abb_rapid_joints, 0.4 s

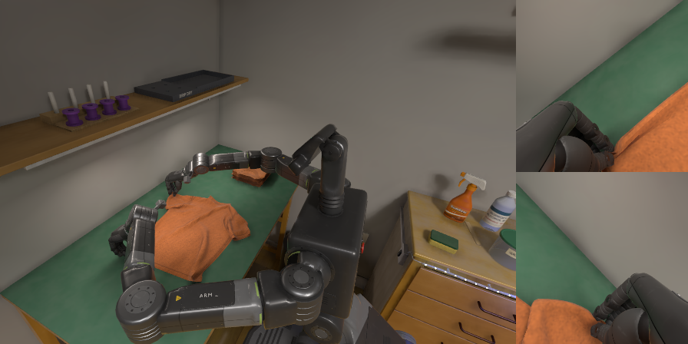R joints 94 28 -89 64 -115 44 -150, 740 -146 35, 16 4 -99, 95 26 17, 0, tips 15 41 124, 22 53 127, 2 50 125, -13 47 122, -28 49 109. L joints 93 35 -86 83 56 -68 56, 657 174 30, -2 0 -100, -100 -5 2, 0, tips 15 -40 125, 22 -51 126, 2 -48 126, -13 -47 122, -28 -49 109. Torso joints 186. Base. Camera 39 596 776, 31 -79 -52, -91 -41 8
T_ROB_R: MoveAbsJ [94.1,27.6,-89.5,63.5,-115.1,43.8,-149.6], vmax, fine, tool0;
T_ROB_R: g_MoveTo 0.0;
T_ROB_R: Set_thumb [15.0,41.1,124.4];
T_ROB_R: Set_index [22.4,53.4,126.6];
T_ROB_R: Set_middle [1.6,49.6,125.1];
T_ROB_R: Set_ring [-12.6,47.3,121.8];
T_ROB_R: Set_little [-28.1,48.6,109.4];
T_ROB_L: MoveAbsJ [93.3,35.0,-86.2,82.9,56.0,-67.7,56.3], vmax, fine, tool0;
T_ROB_L: g_MoveTo 0.0;
T_ROB_L: Set_thumb [15.1,-39.8,125.1];
T_ROB_L: Set_index [21.7,-51.2,125.9];
T_ROB_L: Set_middle [1.8,-48.4,126.1];
T_ROB_L: Set_ring [-12.7,-46.5,121.6];
T_ROB_L: Set_little [-27.9,-49.2,108.8];
Set_torso [186.1];
Set_base [0.0,0.0,0.0];

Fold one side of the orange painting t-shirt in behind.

T_ROB_R: MoveAbsJ [92.8,27.2,-89.2,61.9,-120.1,38.9,-145.8], vmax, fine, tool0;
T_ROB_R: Set_thumb [20.6,81.5,100.7];
T_ROB_R: Set_index [17.5,25.6,112.4];
T_ROB_R: Set_middle [4.7,38.8,119.0];
T_ROB_R: Set_little [-28.0,48.6,109.4];
T_ROB_L: MoveAbsJ [93.2,34.6,-86.1,82.0,56.0,-67.5,55.8], vmax, fine, tool0;
T_ROB_L: Set_thumb [20.6,-82.0,100.8];
T_ROB_L: Set_index [17.9,-25.0,112.8];
T_ROB_L: Set_middle [5.7,-36.8,119.3];
